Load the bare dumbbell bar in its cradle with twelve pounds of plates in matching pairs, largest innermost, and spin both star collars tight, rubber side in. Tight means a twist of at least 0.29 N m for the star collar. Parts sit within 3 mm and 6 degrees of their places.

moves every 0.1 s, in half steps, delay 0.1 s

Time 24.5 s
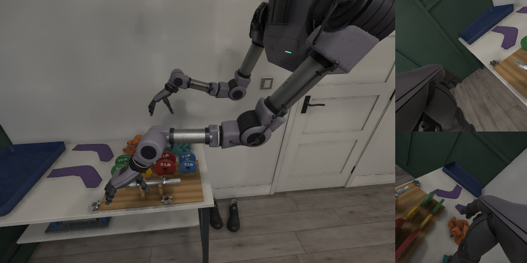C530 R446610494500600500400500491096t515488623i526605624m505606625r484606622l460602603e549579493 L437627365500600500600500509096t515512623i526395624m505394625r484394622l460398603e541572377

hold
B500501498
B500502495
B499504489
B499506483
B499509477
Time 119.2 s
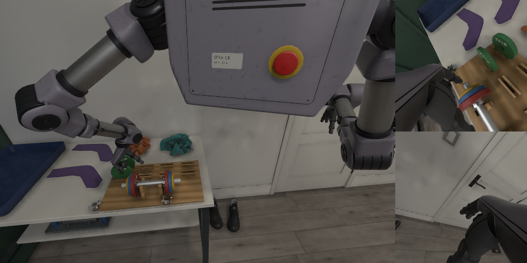C530 R653610446500600500531500595096t515488623i526605624m505606625r484606622l460602603e611579352 L417646420539592504592461509071t515512623i526396625m505457578r489461570l473462563e405543355

B502497503
B506490511
B511480523
B518469535
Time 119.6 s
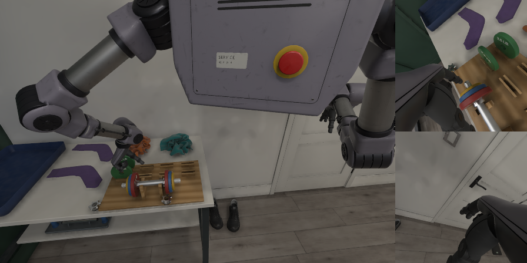C530 R653611448500600500530500595096t515488623i526605624m505606625r484606622l460602603e613579354 L418646419539592504591461510071t515512623i526396625m505456575r489460566l473463560e407543354

B523461544
B527455551
B531450557
B533447561
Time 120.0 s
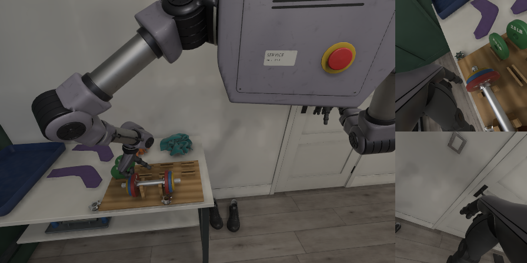C530 R658611472500600500515500599096t515488623i526605624m505606625r484606622l460602603e630579370 L430646407538592510589461524071t515512623i526396625m505456575r489460566l473463560e425542343

B534446563
B534446565
B533448562
B530452556
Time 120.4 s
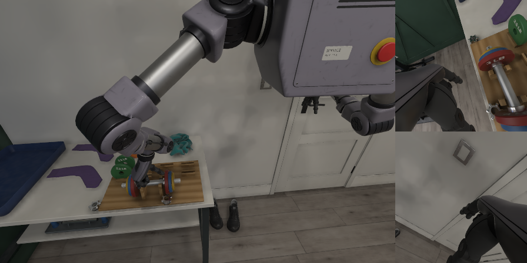C530 R659610503500600500495500600096t515488623i526605624m505606625r484606622l460602603e651579397 L448646395535592518582460540071t515512623i526396625m505456575r489460566l473463560e455542332

B526457549
B522463543
B516473531
B511483521
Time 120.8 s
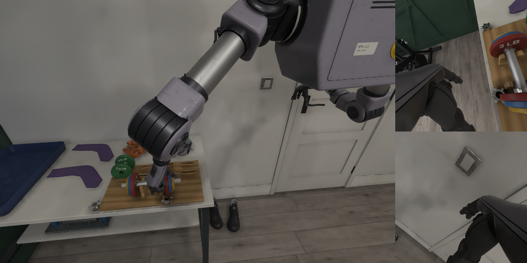C530 R656610526500600500481500598096t515488623i526605624m505606625r484606622l460602603e664579422 L462646389532592523576460552071t515512623i526396625m505456575r489460566l473463560e480542327

B505492510
hold
hold
hold
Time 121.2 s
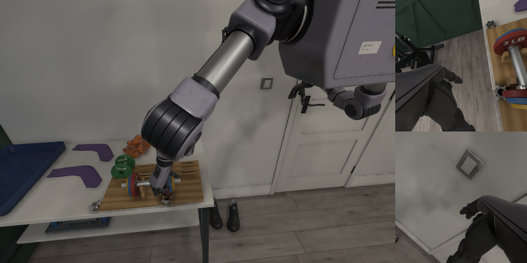C530 R655610530500600500479500598096t515488623i526605624m505606625r484606622l460602603e666579428 L464646388532592523575461554071t515512623i526396625m505456575r489460566l473463560e487543326

hold
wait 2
R500504500 L500504500
R500512500e500512500 L500512500e500512500
R500524500e500526500 L500524500e497522501
